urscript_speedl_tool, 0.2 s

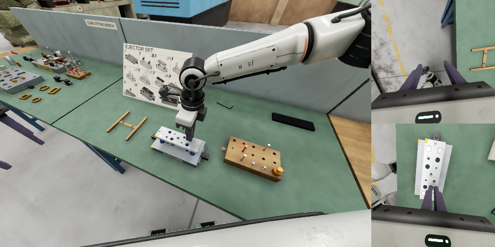R 17 403 284, -1 100 1, 40 0 92, 7. L -474 324 174, 0 100 0, 39 0 92, 72. Base. Head -7 49. Camera 495, 0 75 66, 100 0 0

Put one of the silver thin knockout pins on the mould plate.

speedl(in_tool([0.000, -0.001, 0.030, 0.00, 0.00, 0.00]), a=5) # right
rq_move(221) # right
speedl(in_tool([0.000, 0.000, 0.000, 0.00, 0.00, 0.00]), a=5) # left
rq_move(112) # left
set_base([0.000, 0.000, 0.00])
set_head([0.00, 0.00])
